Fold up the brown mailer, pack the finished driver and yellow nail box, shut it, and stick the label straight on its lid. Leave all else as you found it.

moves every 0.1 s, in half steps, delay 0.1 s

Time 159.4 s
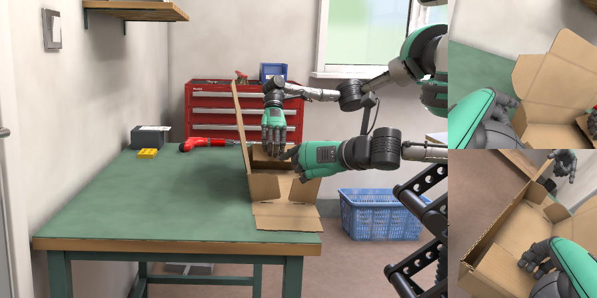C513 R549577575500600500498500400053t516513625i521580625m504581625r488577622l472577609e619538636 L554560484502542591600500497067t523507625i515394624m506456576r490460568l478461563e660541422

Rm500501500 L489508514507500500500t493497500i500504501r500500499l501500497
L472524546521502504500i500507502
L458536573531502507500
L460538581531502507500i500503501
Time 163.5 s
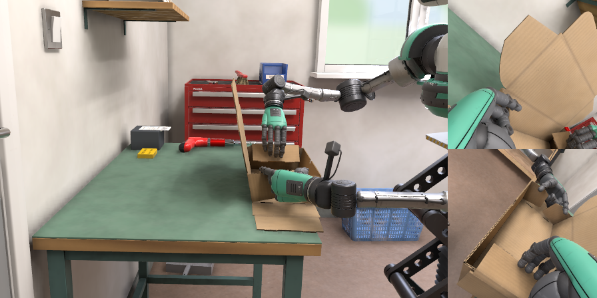C513 R549577575500600500498500400053t515513625i521580626m505580626r488577622l472577609e619538636 L544574508504504600600496496063t513507624i516401626m506456575r490460566l479461560e648563446

Lt502489500i499510499
Lt501488500i499510499
L501514498t500487500i498510499m499500500
Lt499489500i499510500m499500499r500500499
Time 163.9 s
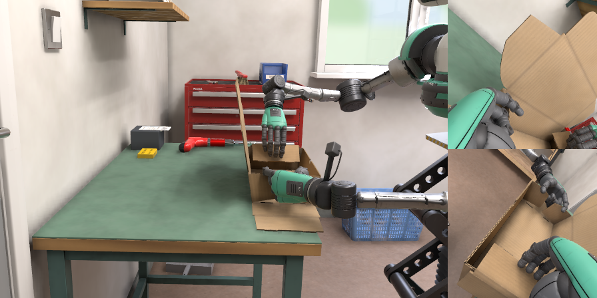C513 R549577575500600500498500400053t515513624i521580626m504580625r488577622l472577609e619538636 L544574508504504600600496497045t517495624i517414625m507456575r490460566l479461560e649563447

R498500499m500499500 L498512499t500474498i500524497m500500497r500500497l500500498
L498512499t500463493i502534492l501500497
Lt499471494i501524494m500500497r500500497
L500506500t498493499i499502500m500500497r500500497l501499497
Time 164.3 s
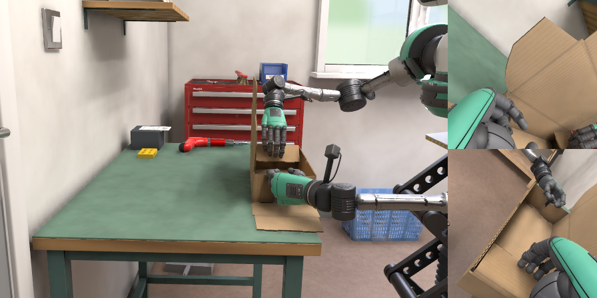C513 R549577575500600500498500400053t516512624i521580626m504580625r488577622l472577609e619538636 L544576508504504600600495497000t519461620i518447620m506456571r490460563l479461557e649564447

L503506499t497512503i498486504m500500497r500500497
Rm500500501 L503506499t497517504i498483505m500500497r500500497l500500498
L501510498t496516503i498485503m500500497r500500497l500500498
Rt500501501 Lt496513502i498487502m500500497l500500498
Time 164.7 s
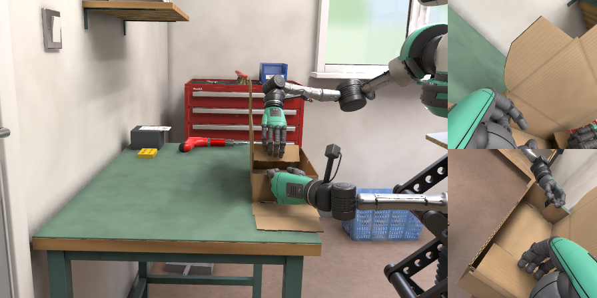C513 R549577575500600500498500400053t515512624i521580626m504580625r488577622l472577609e619538636 L544575508504504600600496497013t519473624i517434624m506456567r490460560l479461554e648563447

Lt496510501i498489501r500499499l500499499
Li498490501m500499500r500498500
Lt495506500i498491501m500500502r500499501l500500501
Rt500502500 Lt495505500i498491500m500500503r500500502l500500502
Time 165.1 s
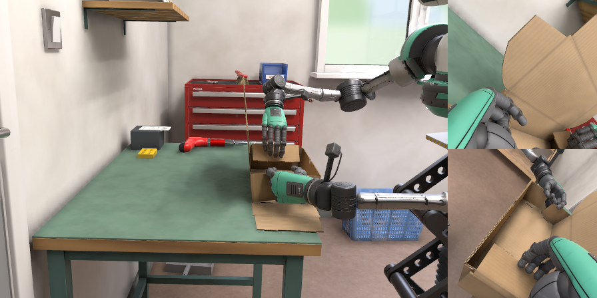C513 R549577575500600500498500400053t515512625i521580626m504580626r488577622l472577609e619538636 L544575508504504600600496496024t520481625i517429625m506456567r490459559l479460553e648563447

L500518500501500498500m500501503
Rt500502499m501500499 L500518500i498496500m500500503r500500502l500500502
L501520498t494502500m500501503r499499503
L499522497500500500500i498498500m500501504r499500504l500500502
